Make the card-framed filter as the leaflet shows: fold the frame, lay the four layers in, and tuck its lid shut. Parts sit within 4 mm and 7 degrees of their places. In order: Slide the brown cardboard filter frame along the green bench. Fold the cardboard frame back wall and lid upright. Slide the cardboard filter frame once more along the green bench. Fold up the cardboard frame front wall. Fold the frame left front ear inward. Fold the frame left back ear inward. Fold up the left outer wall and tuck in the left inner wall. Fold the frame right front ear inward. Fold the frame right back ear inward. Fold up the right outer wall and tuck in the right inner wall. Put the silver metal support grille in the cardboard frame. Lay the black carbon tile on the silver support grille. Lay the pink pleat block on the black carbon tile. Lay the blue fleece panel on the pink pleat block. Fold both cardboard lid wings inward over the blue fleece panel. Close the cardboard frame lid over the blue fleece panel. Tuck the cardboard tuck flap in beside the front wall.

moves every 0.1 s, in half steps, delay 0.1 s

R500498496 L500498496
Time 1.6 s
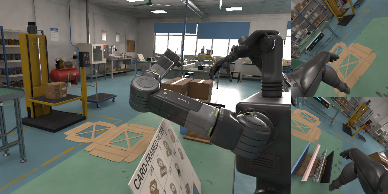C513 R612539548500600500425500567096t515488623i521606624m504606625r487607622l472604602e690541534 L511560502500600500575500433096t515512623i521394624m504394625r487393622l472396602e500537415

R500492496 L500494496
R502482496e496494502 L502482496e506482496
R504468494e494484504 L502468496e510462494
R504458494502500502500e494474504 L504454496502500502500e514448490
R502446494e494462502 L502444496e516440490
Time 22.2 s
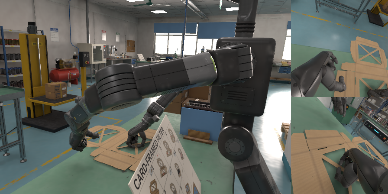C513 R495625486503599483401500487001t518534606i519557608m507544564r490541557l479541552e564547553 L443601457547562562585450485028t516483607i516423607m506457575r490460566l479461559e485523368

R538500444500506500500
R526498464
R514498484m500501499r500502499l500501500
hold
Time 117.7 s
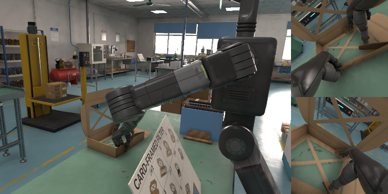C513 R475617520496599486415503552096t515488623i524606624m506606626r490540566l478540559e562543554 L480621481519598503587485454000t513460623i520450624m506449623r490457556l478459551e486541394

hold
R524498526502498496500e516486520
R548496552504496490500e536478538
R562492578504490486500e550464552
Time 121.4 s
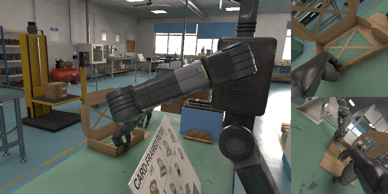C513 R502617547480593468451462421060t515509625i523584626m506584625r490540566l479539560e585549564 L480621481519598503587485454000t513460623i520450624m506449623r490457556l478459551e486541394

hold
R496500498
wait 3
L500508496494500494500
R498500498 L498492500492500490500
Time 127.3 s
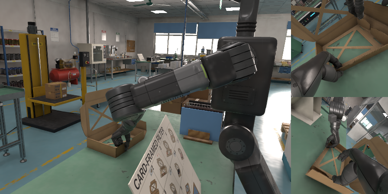C513 R486596529491599487449484416058t515512625i523584626m506584625r490540566l479539560e574534566 L479621482519598503587484454000t513461624i521451624m507450623r490457556l478459551e486540395

R554508598510500492500e540480522
R552508592510500492500
R534506560
R514504524
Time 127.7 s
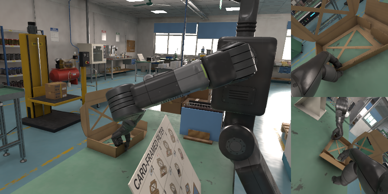C513 R498598550496600494448492415060t515510625i523584626m506584625r490540566l479539560e583530571 L479621482519598503587484454000t513461624i521451624m507450623r490457556l478459551e486540395

hold
R498500500502500500500
hold
hold
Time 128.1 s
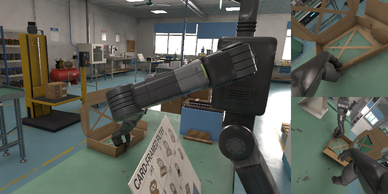C513 R499598552496600494448493415060t515510625i523584626m506584625r490540566l479539560e583530571 L479621482519598503587484454000t513461624i521451624m507450623r490457556l478459551e486540395

hold
R496536498500500498500
R492566494
R484562480
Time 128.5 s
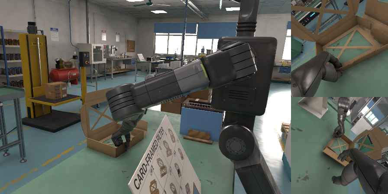C513 R499602552497600495448494415060t515510625i523584626m506584625r490540566l479539560e582533569 L479621482519598503587484454000t513461624i521451624m507450623r490457556l478459551e486540396

R476526466
R470496454e476498492
R468486450e474490494
R466486446
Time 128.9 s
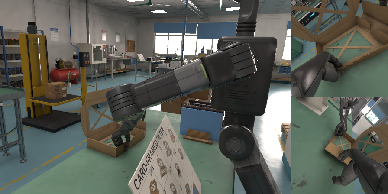C513 R495607545497600494448494415060t515510625i523584626m506584625r490540566l479539560e577534567 L479621482519598503587484454000t513461624i521451624m507450623r490457556l478459551e486540395

R466494446
R466506444
R468518448t500503500i500498500m500497500
R474524458t500505500i500496500m500495500
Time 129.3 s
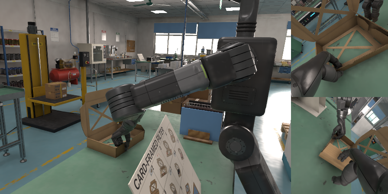C513 R488606535497600494448494415059t515510625i523583626m506584625r490540566l479539560e571536564 L479621482519598503587484454000t513461624i521451624m507450623r490457556l478459551e486540395

R480526470i500496500m500495500
R486522480502500498500t500504500i500497500m500497500
R492520486504500498500t500505500i500497500m500498500r500500499
R494518490506500498500t501517498i500491499m500493499r500500497l500501498
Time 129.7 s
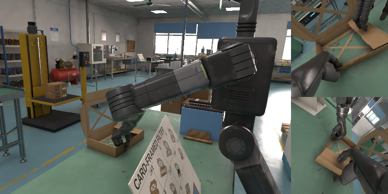C513 R485611529498600495448494415047t515515625i523578626m506577625r490540566l479539560e567538560 L479621482519598503587484454000t513461624i521451624m507450623r490457556l478459551e486540395

R494518492506500500500t502530493i499484497m500486497l501500497
R496518494508500506500t503531490i499482496m500484496r500500497l501500497e498498500
R500520496512500512500t499491502i501502501m500502502r500500502l500500502
R500520494516500516500t499485503i501508502r500500502l500500502
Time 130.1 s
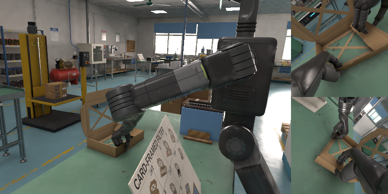C513 R484614528497600499448497415016t516534621i523565624m506566623r490540563l479539557e566538560 L479621482519598503587484454000t513461624i521451624m507450623r490457556l478459551e486540396

R502524492516500514500t498482503i501511502m500510503
R502520498512500514500t499492501i500506501m500505501r500500501l500500501
R502520500510500512500t500499500
R502520502508500512500t500503500
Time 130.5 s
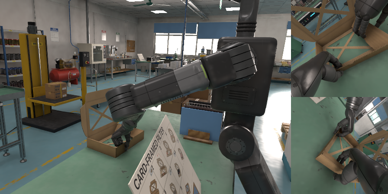C513 R484617527485599509448500414042t514518624i524576626m506575626r490540566l479539559e570538562 L479621482519598503587484454000t513461624i521451624m507450623r490457556l478459551e486540396

R502518502508500510500t500505500m500497500
R502512502506500506500t500505500i500498499m500494499
R500504502506500500500t500505500
R500500502506500496500t500504500m500500499
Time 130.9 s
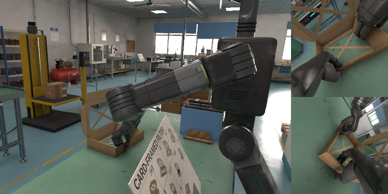C513 R485620528480597513448501415035t515524624i524575626m506572626r490540566l479539560e571539562 L479621482519598503587484454000t513461624i521451624m507450623r490457556l478459551e486540395

R500500502506500496500t500504500m500501500
R500500504506500496500t500504500i500501500
Rt500504500
R500498504504500496500t500504500
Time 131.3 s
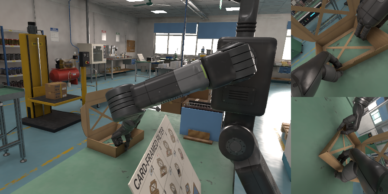C513 R485620528482597517448506415031t515529624i524576625m506574626r490540566l479539560e569537562 L479621482519598503587484454000t513461624i521451624m507450623r490457556l478459551e486540396

R500500504506500496500t500503500
R500500502506500496500t500503500
R500500502506500498500t500503500
R500500502504500498500t500503500
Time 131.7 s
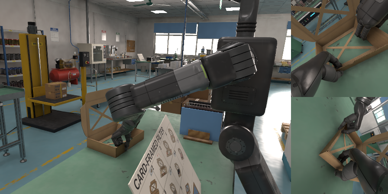C513 R485620529484597520448509415028t515533624i524577625m506574626r490540566l479539560e568536562 L479621482519598503587484454000t513461624i521451624m507450623r490457556l478459551e486540396

Rt500503500
Rt500503500
R500500502498500500500t500503500
R500498502490500504500t500503500
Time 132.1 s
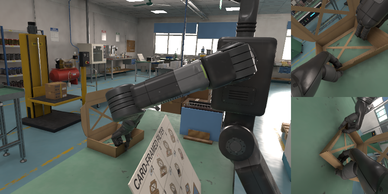C513 R485620529485597521448511415025t515536624i524577625m506574626r490540566l479539560e568535562 L479621482519598503587484454000t513461624i521451624m507450623r490457556l478459551e486540396

R502498504482500510500t500503500
R502498506478500514500t500506498i500497500m500496499
R502498506476500516500t502520491i499489498m500488496r500500498l500500498
R502498504476500516500t504531483i498482496m499481493r500500497l501500497
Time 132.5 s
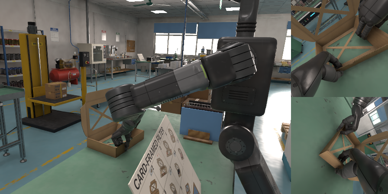C513 R485620529479597510448498414021t515539624i524576625m506574626r490540566l479539560e574541563 L479621482519598503587484454000t513461624i521451624m507450623r490457556l478459551e486540395

R500496500480500512500t505533481i498483496m499482493
R498496496494500502500m499483494r500500497l501501497e502500500
R494496492512500492500t505530483m500484494r500500497
R492496488524500486500r500500497l500500498
